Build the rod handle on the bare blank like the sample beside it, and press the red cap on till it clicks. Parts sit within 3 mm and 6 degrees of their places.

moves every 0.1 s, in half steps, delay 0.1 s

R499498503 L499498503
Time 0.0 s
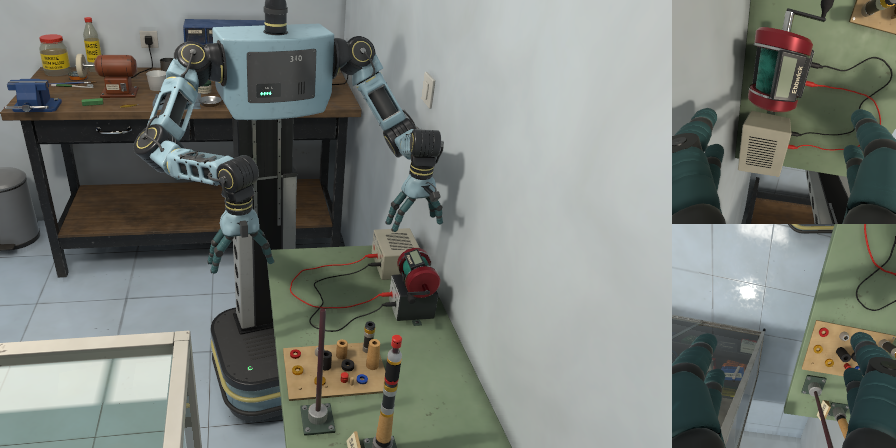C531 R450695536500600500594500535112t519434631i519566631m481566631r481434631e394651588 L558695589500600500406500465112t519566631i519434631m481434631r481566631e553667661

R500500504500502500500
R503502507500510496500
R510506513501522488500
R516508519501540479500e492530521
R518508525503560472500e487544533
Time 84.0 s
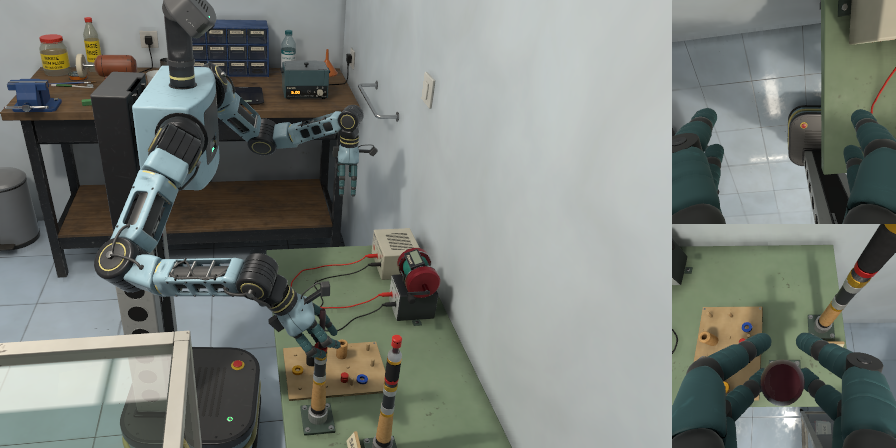C531 R501705480561578510515500401023t519480631i519519631m481519631r481481631e396677500 L515716680500600500504500400112t519566631i519434631m481434631r481566631e446688698

R495498503500502500500m500505500r500494500
R471498500m500505501r500495501
R443500500
R413510512r500498501
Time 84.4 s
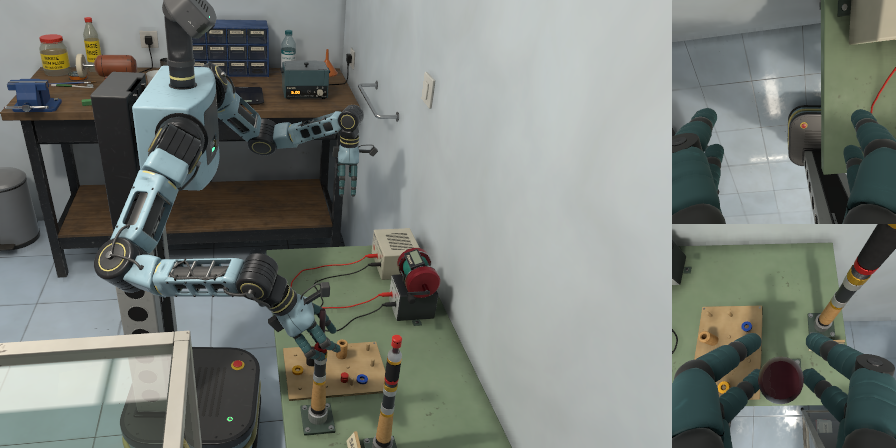C531 R500706480561579509514501401038t519473631i519527631m481525630r481475630e396677500 L516716680500600500504500400112t519566631i519434631m481434631r481566631e446688698

R401522529499500498500e414518558
R414538558
R441550583
R477560601
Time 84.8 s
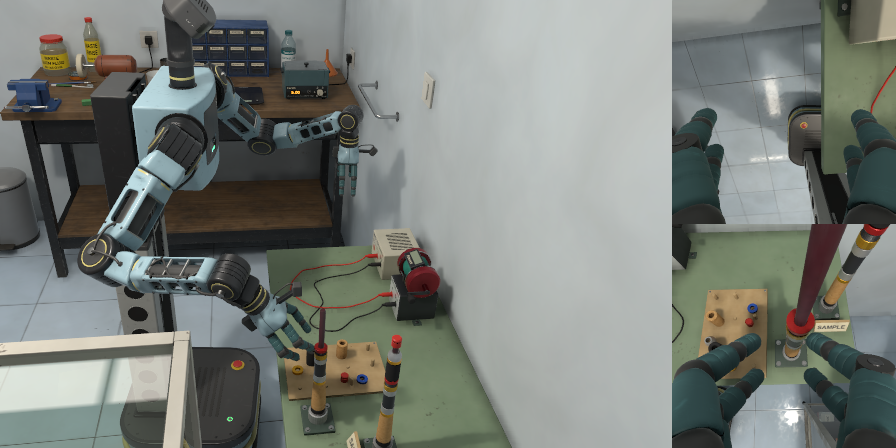C531 R486709483562578509514500401038t519473631i519527631m481527631r481473631e383680509 L515716680500600500504500400112t519566631i519434631m481434631r481566631e446688698

R504564608502498499500
R524566608501498497500
R535566603
R542566600501498497500
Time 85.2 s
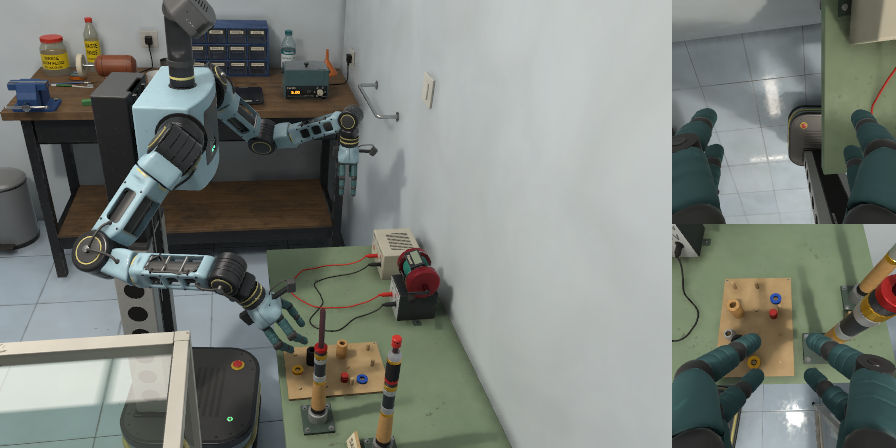C531 R485721502562578509515500401038t519473631i519527631m481527631r481473631e378686520 L516716680500600500504500400112t519566631i519434631m481434631r481566631e446688698

R544564594
R543562582
R536558567501500497500
R526552547
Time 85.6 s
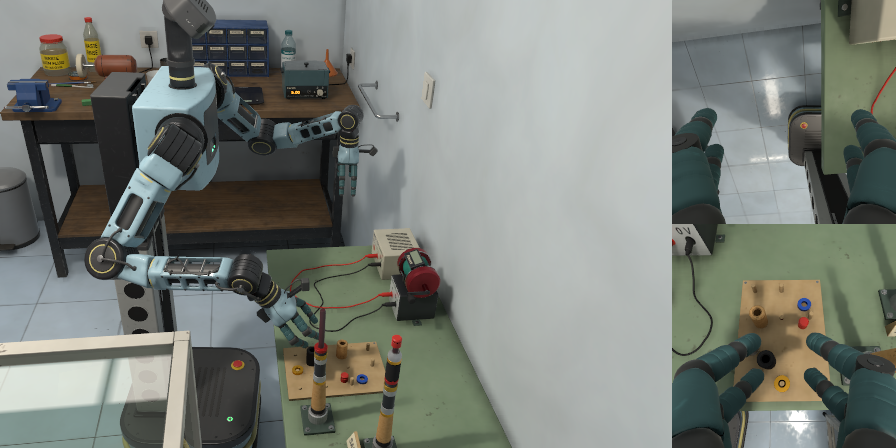C531 R492731516563577509515500401038t519473631i519527631m481527631r481473631e382690523 L515716680500600500504500400112t519566631i519434631m481434631r481566631e446688698

R517544532
R508528516
hold
R499504503
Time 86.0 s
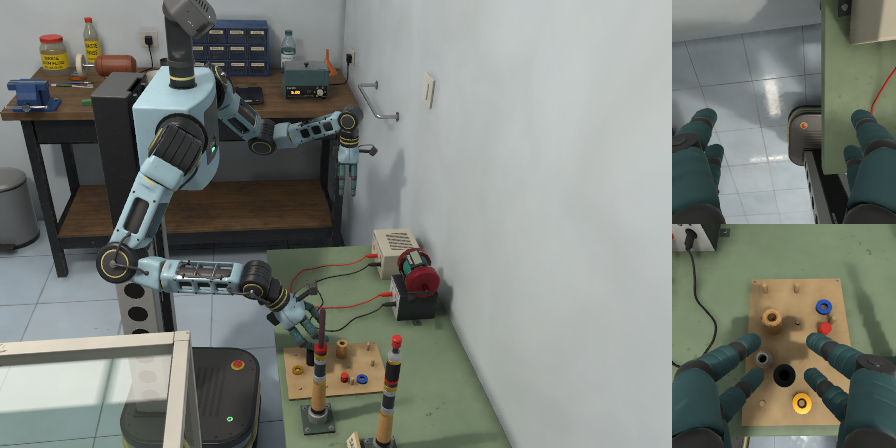C531 R496739522563577509515500401038t519473631i519527631m481527631r481473631e385694527 L515716680500600500504500400112t519566631i519434631m481434631r481566631e446688698

hold
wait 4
R499498498
hold
hold
